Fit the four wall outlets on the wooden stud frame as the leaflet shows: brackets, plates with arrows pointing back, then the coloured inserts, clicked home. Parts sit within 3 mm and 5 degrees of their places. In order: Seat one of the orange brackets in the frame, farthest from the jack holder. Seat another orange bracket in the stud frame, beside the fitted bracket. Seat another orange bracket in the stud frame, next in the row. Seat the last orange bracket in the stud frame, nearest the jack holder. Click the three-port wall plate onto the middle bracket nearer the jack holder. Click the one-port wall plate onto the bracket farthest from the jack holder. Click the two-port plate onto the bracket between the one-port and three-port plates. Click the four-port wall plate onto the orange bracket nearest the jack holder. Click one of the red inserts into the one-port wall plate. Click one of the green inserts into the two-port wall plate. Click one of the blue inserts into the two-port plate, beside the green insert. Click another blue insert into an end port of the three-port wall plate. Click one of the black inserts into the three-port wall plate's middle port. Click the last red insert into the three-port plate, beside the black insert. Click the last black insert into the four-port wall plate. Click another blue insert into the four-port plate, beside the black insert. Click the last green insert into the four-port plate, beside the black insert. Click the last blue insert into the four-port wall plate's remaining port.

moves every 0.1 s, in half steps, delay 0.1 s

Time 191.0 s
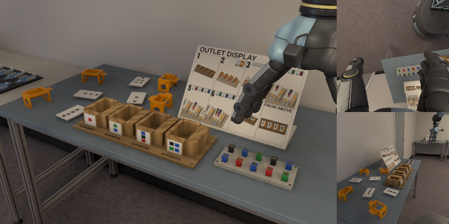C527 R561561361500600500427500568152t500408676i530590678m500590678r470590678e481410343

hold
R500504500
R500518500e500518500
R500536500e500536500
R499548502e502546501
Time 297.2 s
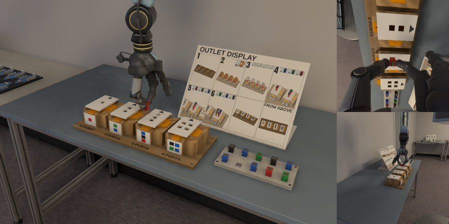C527 R488609488503600504550495586015t500479675i530594676m500517677r470595676e496426472

R396492565
R397494568
R400494565
R407494560e453502562
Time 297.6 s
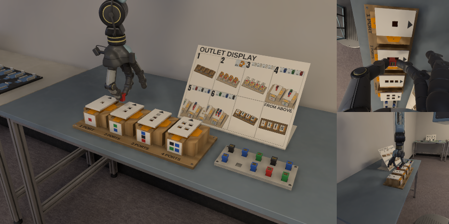C527 R465608503503600504550495586015t500479675i530594676m500517677r470595676e487426488

R424494548e460502547
R449496533e471502533
R471496519
R487498509
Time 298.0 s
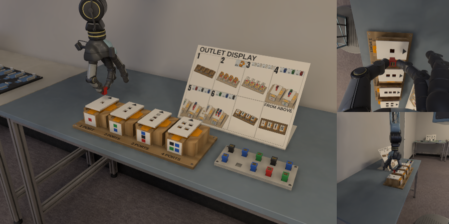C527 R449607513503600504550495586015t500479675i530594676m500517677r470595676e478426499

hold
hold
R500520500
R497538501
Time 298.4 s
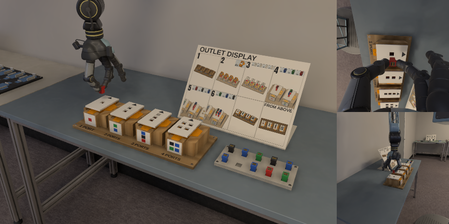C527 R447606514502600504550495586015t500479675i530594676m500517677r470595676e477426500

R499540502
R502532501
R500524500
R500518500
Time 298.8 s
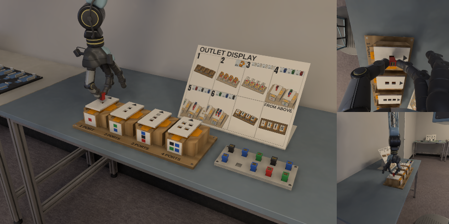C527 R447614515502600504550496587015t500479675i530594676m500517677r470595676e479435502

R500514500
R498512499
R500508500
hold
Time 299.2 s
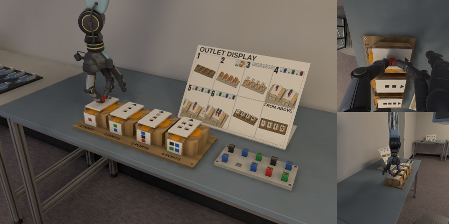C527 R447618515502600504550495586015t500479675i530594676m500517677r470595676e481439502

hold
hold
Rt500504499m500493498
Rt500500499m500499500
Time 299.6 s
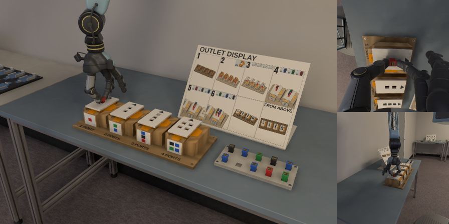C527 R447618515502600504550495586015t500479675i530594676m500517677r470595676e481439502

Rt500499500m500501500
hold
Rt500499500m500501499
Rt500499500
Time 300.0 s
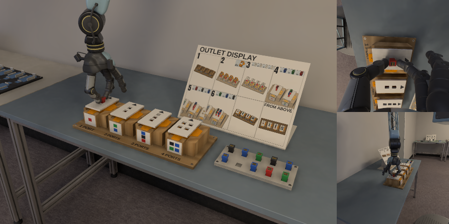C527 R447618515502600504550495586018t500478675i530594676m500519678r470595676e481439502

Rt500498500m500502500
Rt500498500
Rt500499500i500506497r500505497
Ri500518491m500502500r500517491
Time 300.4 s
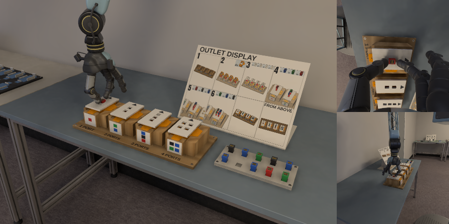C527 R447618515502600504550495586022t500476675i530594676m500521678r470595676e481439502

Ri500520489r500517490
Rt500499500i500518488r500516489
Ri500512491r500512491
R499494497t500497500i500509492m500503500r500511491
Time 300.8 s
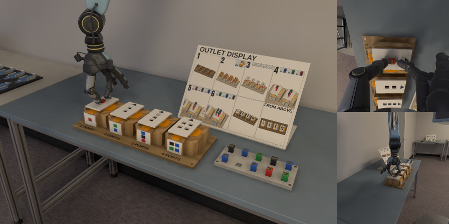C527 R447618515502600504550495586024t500475676i530617664m500522678r470615665e481439502

R498484495i500506495r500507494
R492484485
R484492473r500502498e522506477
R484506473e528522478
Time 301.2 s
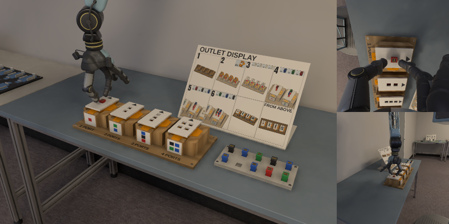C527 R446615513502600504550495586029t500473676i530625657m500525678r470624658e481437501

R492514485e515526492
R497518496e506522501
R499518502e504522502
R498518499500500500500m500500502e503522504
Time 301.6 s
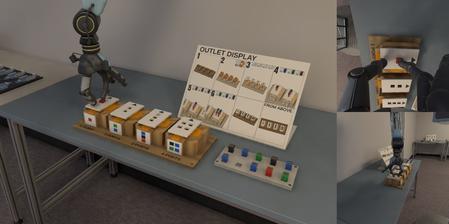C527 R444617510503600505550495586029t500473676i530625657m500525676r470624657e485441498

hold
Rm500502503
Rm500502504
hold
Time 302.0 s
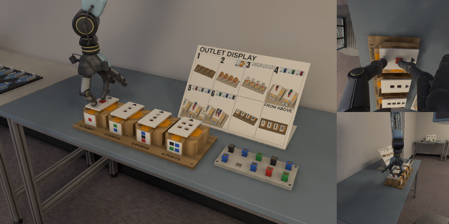C527 R445618510504600506550493586028t500473676i530625657m500524676r470624657e486442497

R497510496m500503505
R499504497
R506494496496506503500m500503504
R520482490496514503500m500503503
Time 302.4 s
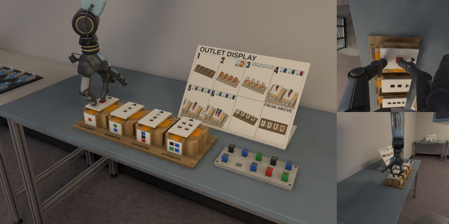C527 R444617510503600506550493586028t500473676i530625657m500524679r470624657e486442497

R543474479497528501500
R567474466500546500500m500499498
R590484456500560500500e556482411
R604496450499568502500m500499498e558490401
